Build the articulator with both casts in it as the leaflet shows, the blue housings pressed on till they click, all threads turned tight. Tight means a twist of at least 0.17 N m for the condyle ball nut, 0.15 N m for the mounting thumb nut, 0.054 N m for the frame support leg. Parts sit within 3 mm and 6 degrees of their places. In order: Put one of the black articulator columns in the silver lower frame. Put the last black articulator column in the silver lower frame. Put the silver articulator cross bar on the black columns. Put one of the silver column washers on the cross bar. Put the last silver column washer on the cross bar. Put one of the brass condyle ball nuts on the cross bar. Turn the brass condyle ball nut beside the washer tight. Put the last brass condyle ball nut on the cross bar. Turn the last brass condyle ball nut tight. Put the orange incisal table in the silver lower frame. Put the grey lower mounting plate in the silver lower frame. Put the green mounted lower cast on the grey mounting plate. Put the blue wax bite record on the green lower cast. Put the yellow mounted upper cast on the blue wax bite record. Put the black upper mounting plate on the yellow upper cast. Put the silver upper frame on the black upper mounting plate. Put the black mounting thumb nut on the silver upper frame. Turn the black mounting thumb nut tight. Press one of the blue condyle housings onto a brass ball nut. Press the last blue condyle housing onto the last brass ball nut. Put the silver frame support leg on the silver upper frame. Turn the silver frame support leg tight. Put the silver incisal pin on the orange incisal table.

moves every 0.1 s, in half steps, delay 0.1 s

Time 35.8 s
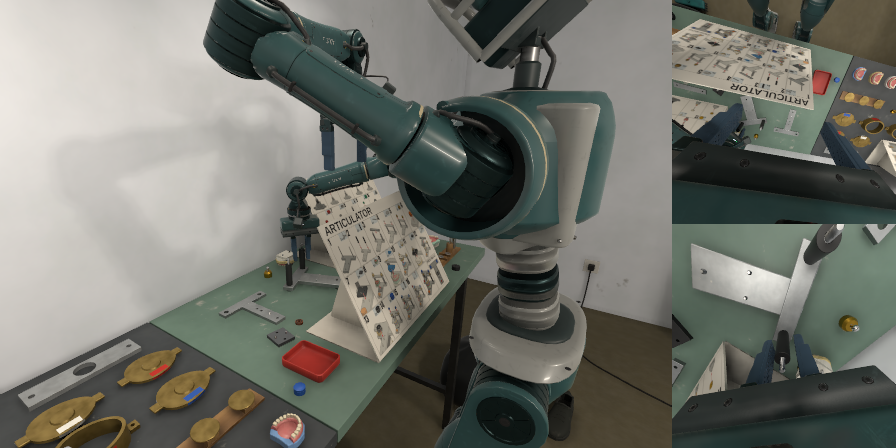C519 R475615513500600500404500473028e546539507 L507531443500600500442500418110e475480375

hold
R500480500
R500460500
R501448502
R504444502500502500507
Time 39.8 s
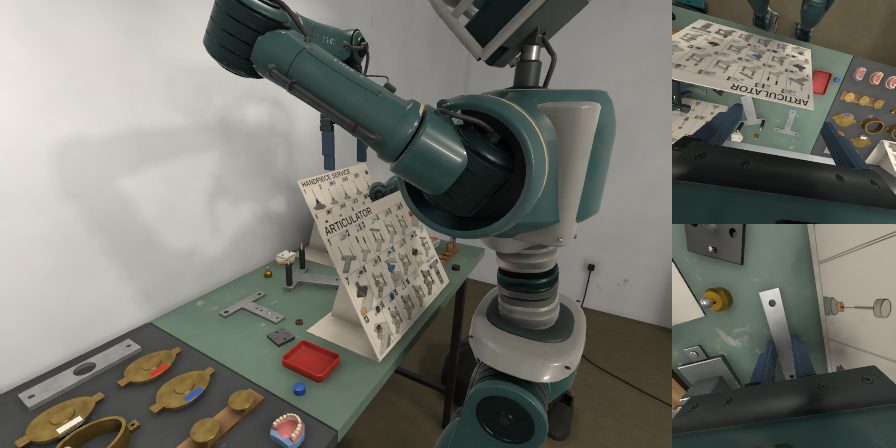C519 R537626546500600500421499562021e602536537 L507530443500600500442500418110e475480375

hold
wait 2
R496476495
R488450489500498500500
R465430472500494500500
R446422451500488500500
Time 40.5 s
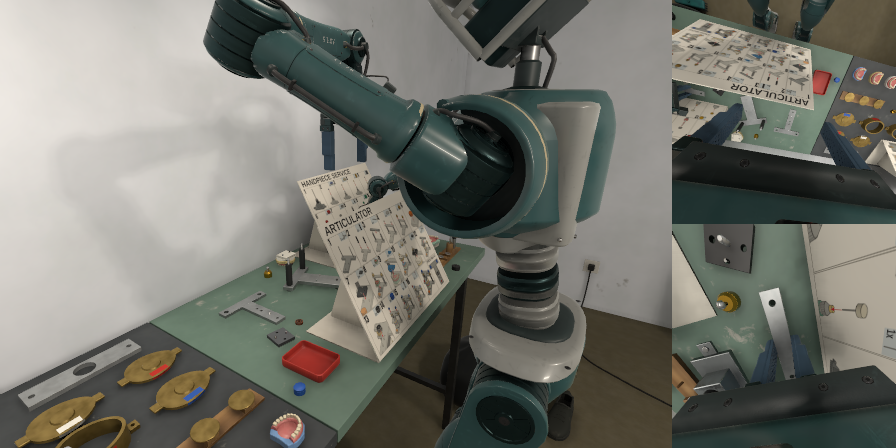C519 R533617543500600500420500560021e602533538 L507530443500600500442500418110e475480375

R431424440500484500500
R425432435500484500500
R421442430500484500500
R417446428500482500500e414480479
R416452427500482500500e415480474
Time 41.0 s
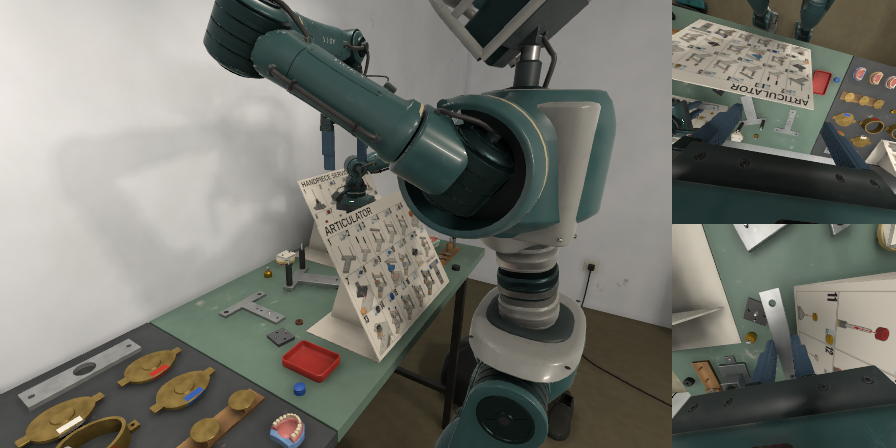C519 R514601527500600500412500548021e589529536 L507530443500600500442500418110e475480375

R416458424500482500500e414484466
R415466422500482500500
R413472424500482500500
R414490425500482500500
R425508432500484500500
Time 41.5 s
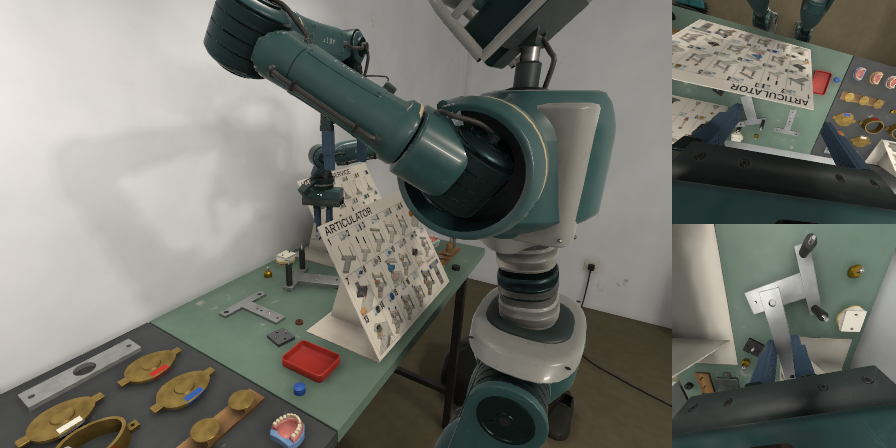C519 R490591506500600500405500532021e564525526 L507530443500600500442500418110e475480375

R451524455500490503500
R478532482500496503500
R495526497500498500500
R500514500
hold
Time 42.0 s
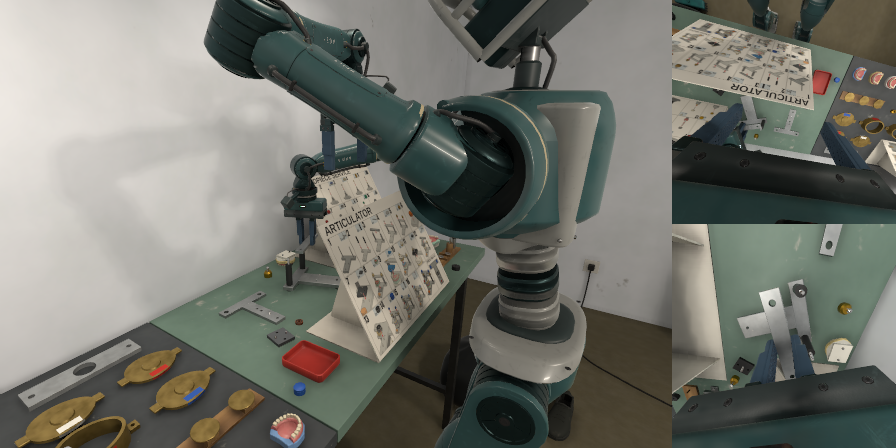C519 R480597498500600500403500525021e552529516 L507530443500600500442500418110e475480375

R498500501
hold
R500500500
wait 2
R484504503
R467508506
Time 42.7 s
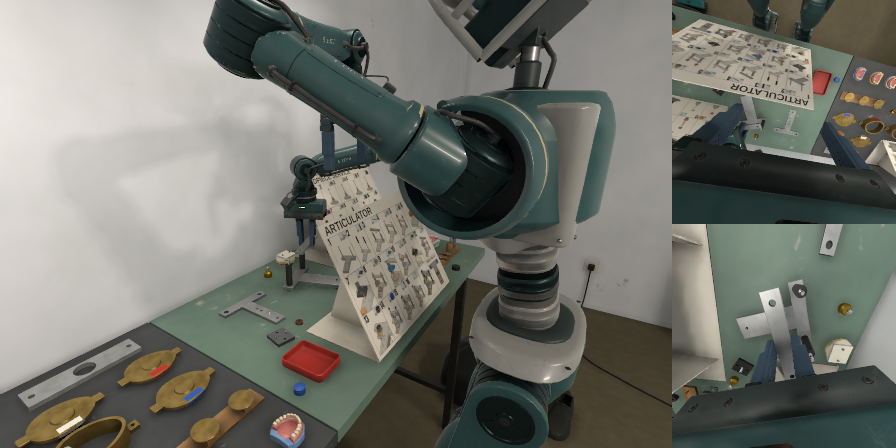C519 R480597498500600500403500525021e551529515 L507530443500600500442500418110e475480375

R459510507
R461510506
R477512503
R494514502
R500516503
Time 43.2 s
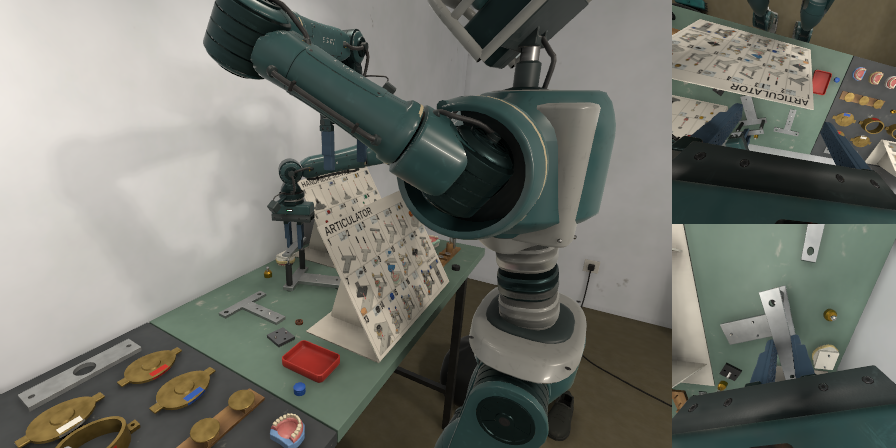C519 R471601500501600500403500525021e544532506 L507530443500600500442500418110e475480375

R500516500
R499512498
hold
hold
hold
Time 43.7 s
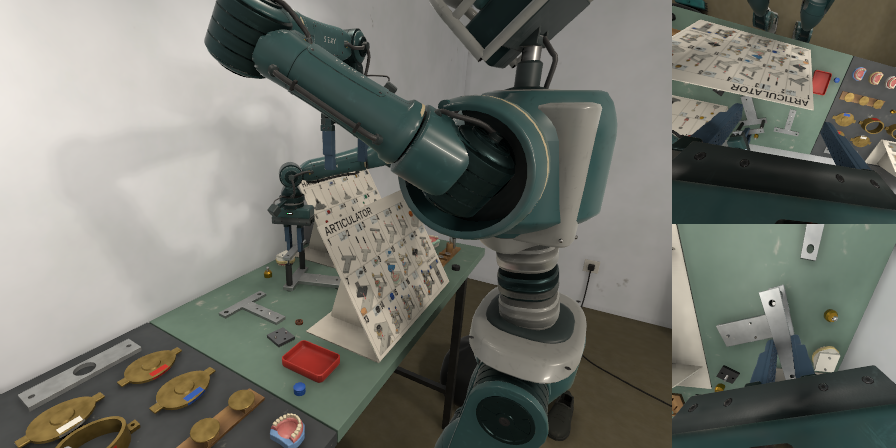C519 R471602500500600501403500525021e544533506 L507530443500600500442500418110e475480375

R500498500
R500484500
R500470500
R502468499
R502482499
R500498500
